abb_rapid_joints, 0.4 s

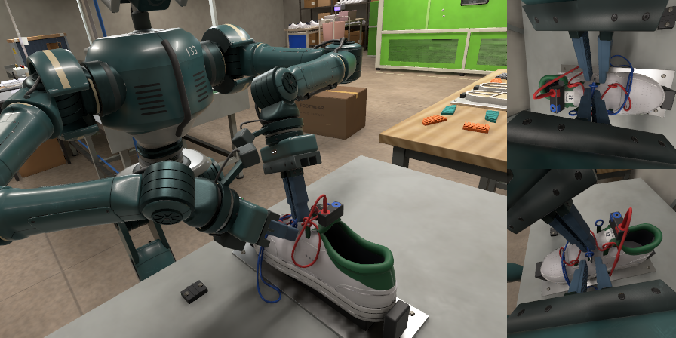R joints 70 44 -75 96 -75 50 -50, 509 -52 126, 14 76 -64, 99 -6 14, 15. L joints 87 21 -87 100 -114 76 -21, 509 -13 139, 41 -21 -89, -88 17 -45, 4. Torso joints 391. Base. Camera 822 -339 447, -71 55 -44, 65 76 -11
T_ROB_R: MoveAbsJ [70.3,43.7,-75.3,96.5,-74.6,49.8,-50.1], vmax, fine, tool0;
T_ROB_R: g_MoveTo 15.4;
T_ROB_L: MoveAbsJ [87.2,20.8,-87.2,99.9,-114.4,75.7,-21.2], vmax, fine, tool0;
T_ROB_L: g_MoveTo 4.2;
Set_torso [390.8];
Set_base [0.0,0.0,0.0];

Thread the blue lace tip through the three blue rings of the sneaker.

T_ROB_R: MoveAbsJ [69.9,43.6,-74.9,96.0,-73.8,49.8,-51.4], vmax, fine, tool0;
T_ROB_R: g_MoveTo 0.3;
T_ROB_L: MoveAbsJ [87.2,20.8,-87.2,100.0,-114.4,75.8,-21.2], vmax, fine, tool0;
T_ROB_L: g_MoveTo 0.2;
